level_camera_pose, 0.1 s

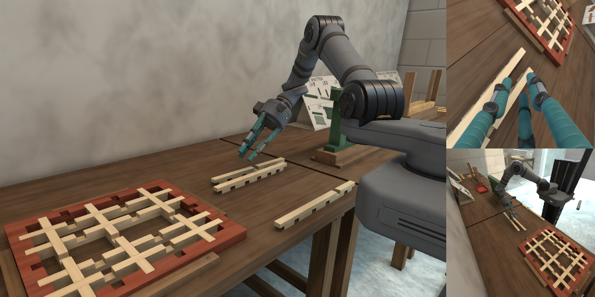R 74 306 903, -59 63 -50, -50 -77 -40, 31. Base. Camera 397, 0 31 95, 100 -1 0
R519577476441563450450423460031 B500500500

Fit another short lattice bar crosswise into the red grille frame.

R523579485440563450451422461031
